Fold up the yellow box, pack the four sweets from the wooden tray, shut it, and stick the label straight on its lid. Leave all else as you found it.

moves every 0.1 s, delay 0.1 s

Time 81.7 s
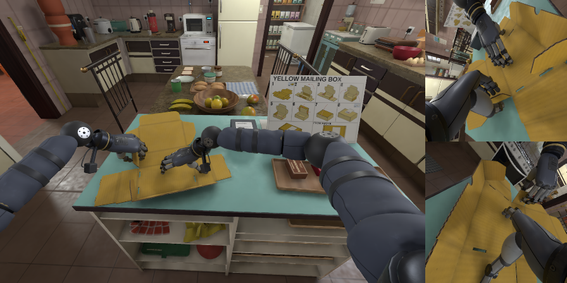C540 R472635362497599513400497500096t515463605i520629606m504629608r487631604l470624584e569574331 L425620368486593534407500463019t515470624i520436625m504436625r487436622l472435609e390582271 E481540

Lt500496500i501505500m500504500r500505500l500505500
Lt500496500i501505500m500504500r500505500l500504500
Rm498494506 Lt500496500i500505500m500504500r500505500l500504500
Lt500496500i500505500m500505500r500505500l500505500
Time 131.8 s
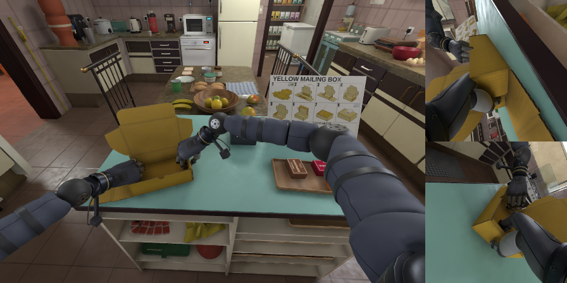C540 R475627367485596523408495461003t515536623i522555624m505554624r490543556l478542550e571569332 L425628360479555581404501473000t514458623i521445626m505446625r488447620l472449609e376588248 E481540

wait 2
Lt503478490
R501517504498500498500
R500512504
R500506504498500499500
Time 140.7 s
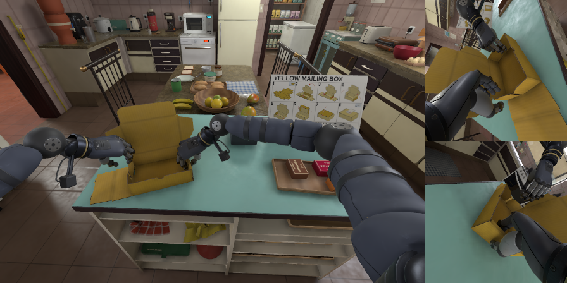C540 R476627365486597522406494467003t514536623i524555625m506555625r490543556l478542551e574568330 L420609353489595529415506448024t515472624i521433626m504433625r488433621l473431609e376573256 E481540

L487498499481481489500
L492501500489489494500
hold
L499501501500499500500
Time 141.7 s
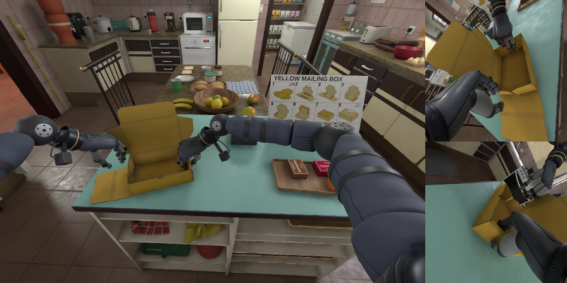C540 R476627365486597522406494467003t514536623i524555625m506555625r490543556l478542551e574568330 L417608351496599511426504433024t515473624i521433626m504433625r488433621l473431609e377571257 E481540

hold
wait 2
Lt500501501i500499500
Lt500507501i500492501m500505497r500502499
Lt500519502i498479502m501518482r501515490l502508498
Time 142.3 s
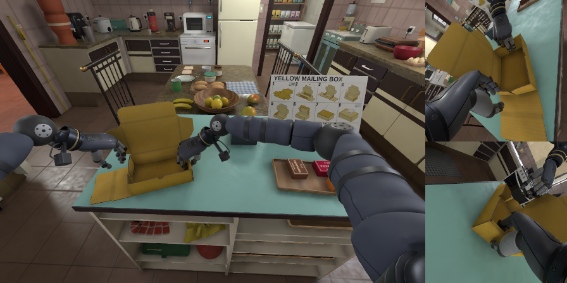C540 R476627365486597522406494467003t514536623i524555625m506555625r490543556l478542551e574568330 L417608351496599511426504433026t515474625i521431626m504434625r488434621l473431609e377571257 E481540

Lt500531500i496468499m501522466r502527470l506525485
Lt500532498i495470497m501515460r502525457l507531465
Lt500522497m501506468r502512460l503521456
Lm501502486r500500478l501506467
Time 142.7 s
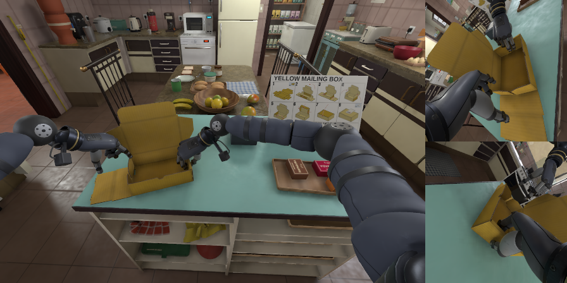C540 R476627365486597522406494467003t514536623i524555625m506555625r490543556l478542551e574568330 L417608351496599511426504433067t515509624i516397624m506456582r490462578l479463576e377571257 E481540

Lm501501494r500497490l500499487
Lm500500497r500499495l500499496
Lr500500498
Lr500500498
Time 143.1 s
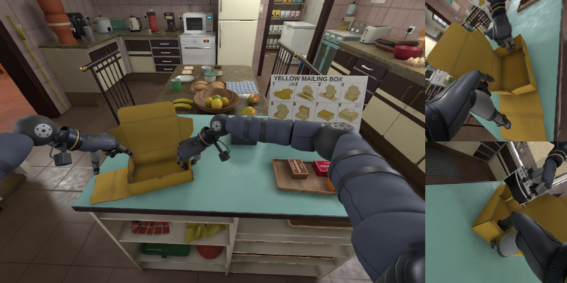C540 R476627365486597522406494467003t514536623i524555625m506555625r490543556l478542551e574568330 L417608351496599511426504433071t515512623i516395624m506457575r490460567l478461560e377571257 E481540

Ll500500499
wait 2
R502508499498499501500t502513496i498494498m499493497 L490501499502499497500t500492501i499513501
R502506500497499504500t501500500i500499500m500499500 L481501497505498495500t500489501i499517498
R502504500497500505500t500498500i500501500m500501500 L477502495506498494500t500487501i499515496
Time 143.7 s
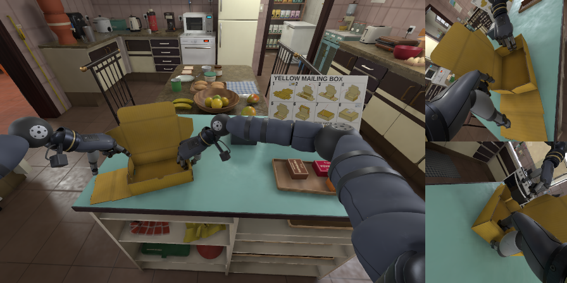C540 R476627365483596520406490467004t514536623i524555625m506555626r490543556l478542551e575569329 L413608350499599514428509432058t515505624i515407625m506457575r490460567l478461560e375572253 E481540

R502500500498500505500t500497500i500503500m500503500 L478502495506498493500t500489497i500510489
R502491500497500506500t500497500i500504500m500504500 L478502495506498494500t500489491i500505492
R502479501497500507500t501492500i500510499m500511499r500499502l500499501 L479502494505498494500t500492491i500504493
R500464500t501484501i500517500m500518500r500498504l500499503e507486500 L481504494505498494500t500498494i500501497
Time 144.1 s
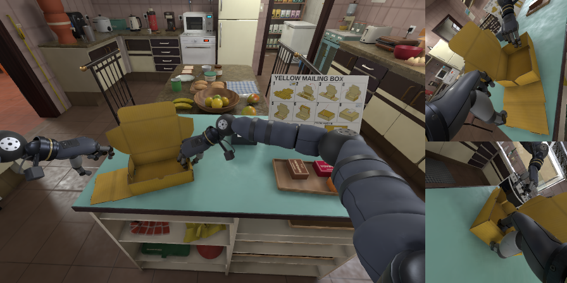C540 R477622364474595516407481468014t514531623i524560625m506561625r490543557l478542551e578571328 L404609347508597523431522431038t515491617i515417614m506457575r490460567l478461560e372576244 E481540

R496457499499502500500i500516500m500516500r500499503l500499503e502476503 L482507495505498495500t500498496i500501500
R478465500497509494500r500499507l501498506e482472509 L485511496504499497500t500495499i501504499m500500499r500500499l501500499
R461483500494515489500r500499505l500499503e459470514 L488514497502499498500t500498496i500500499l501500500
R457503501493516488500r500499505l500500503e452475512 L492517498501500498500t500497500i500503499l500500499
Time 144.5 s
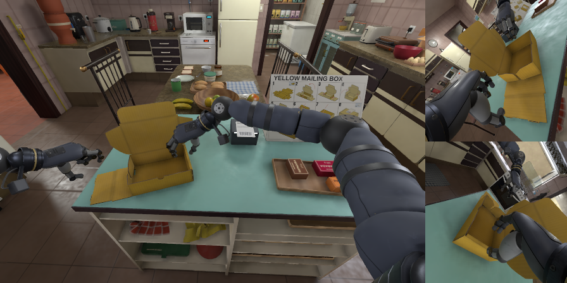C540 R468608364484598514403487480044t515517624i524576625m506576625r490541564l479539557e570559332 L398613346513595529434530431033t515487614i515421613m506456574r490460566l479461559e370579239 E481540

R464520501494514489500l500500502e455489507 L494517499t500501498i500498500l500499500e501505497
R481535500497509494500e470507504 L497517499t500501499
R495544500e489520500 L499517499m500500501l500500501
R502540500l501500501e497521499 L500517499i500499500
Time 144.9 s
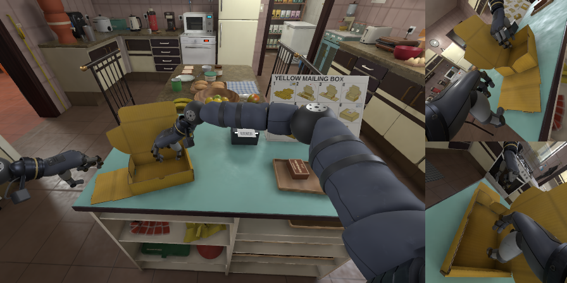C540 R459622364496599510400497494044t515517624i524576625m506577625r490540566l478539559e557560333 L396621345514595529434531432035t515488612i515419613m506457574r490460566l479461559e372582238 E481540

R501528500 L498515500500499500500
R500520500 L498510499
R500515499
R501513499
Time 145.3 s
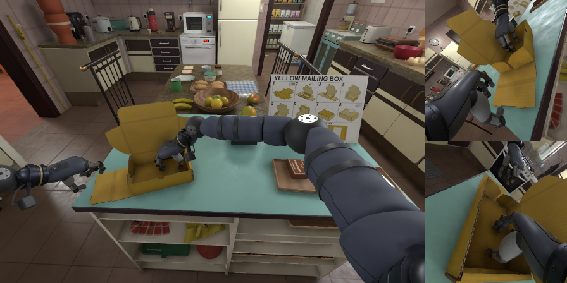C540 R459630365495599511400496495046t514515624i524576625m506577625r490540566l479539559e556565334 L395625345514594530435531431035t515488612i515419613m506457575r490460566l478461560e372584238 E481540

hold
Rt502502501
Rt503502501
L499503502
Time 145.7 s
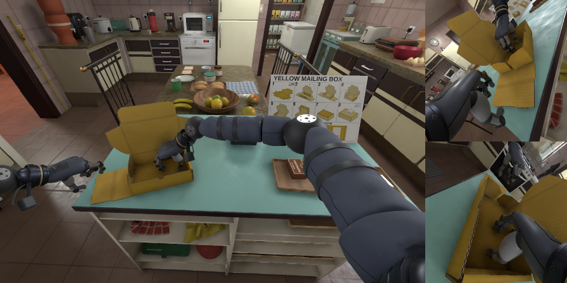C540 R459630365496599511400497495046t514515624i524576625m506577625r490540566l479539559e555565334 L395625345514595530435531431035t515488612i515419613m506457575r490460566l478461560e372584238 E481540

L500507502
Rt503503501 L502513503
L502516503
L501515503
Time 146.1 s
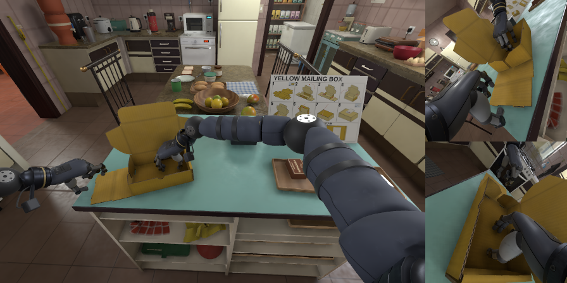C540 R459630365497599511400497495046t514516625i524576625m506577625r490540566l479539559e555564334 L396629346514595530435531431035t515488612i515419613m506457575r490460566l478461560e373586239 E481540

Rt503503500 L504510504
L508504504
Rt504504500 L510502504
L509502505
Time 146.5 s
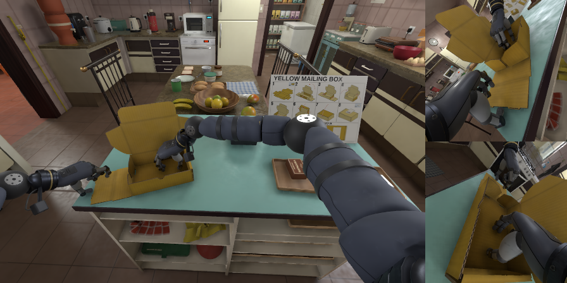C540 R459630365497599511400497495045t514516624i524576625m506577625r490540566l479539559e555565334 L399631346514595530435531431035t515488612i515419613m506457575r490460566l478461560e373587240 E481540

L508502505
L510501506
Rt504505500 L511494505500498499500
R502512501 L511485504500496499500t503497499e495490498
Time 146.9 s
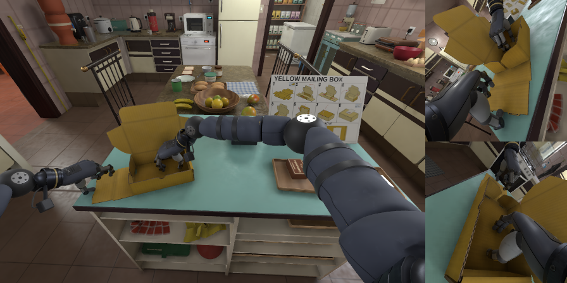C540 R459630365497599511400498495049t513513625i524576625m506577625r490540566l479539559e555564334 L401630348513595530435531430039t512491613i515419613m506457575r490460566l478461560e374586240 E481540

Rt505509500 L512476504500494499500t505496499e493484498
R502512499t506510500 L515471504500493499500t506495498
Rt506512500 L519471505500492499500
R500512499t507513500 L522473506500491499500t506495498
